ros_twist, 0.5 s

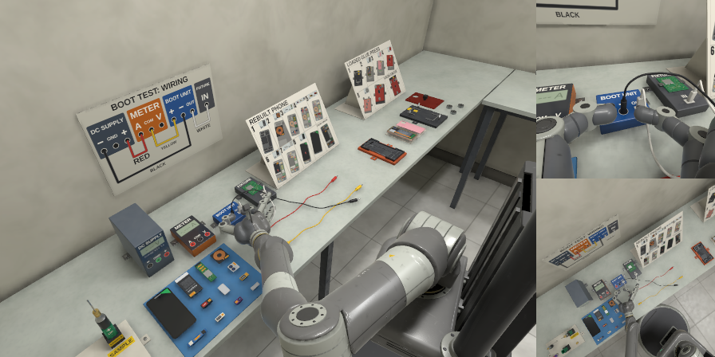R 636 -23 907, 83 -50 -26, -52 -85 -1, 20, tips 0 -23 158, 30 123 158, 0 21 160, -30 125 157. Base. Camera 84 592 1721, 43 -64 -63, -85 -52 -6

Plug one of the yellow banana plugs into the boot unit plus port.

twist: {linear: {x: -0.014, y: 0.007, z: 0.018}, angular: {x: 0.18, y: 0.02, z: -0.05}}
gripper: {position: 0.021}
thumb: {thumb_x: 0.000, thumb_y: 0.000, thumb_z: 0.000}
index: {index_x: 0.000, index_y: 0.000, index_z: 0.000}
middle: {middle_x: 0.000, middle_y: 0.000, middle_z: 0.000}
ring: {ring_x: 0.000, ring_y: 0.000, ring_z: 0.000}
cmd_vel: {linear: {x: 0.000, y: 0.000}, angular: {z: 0.000}}
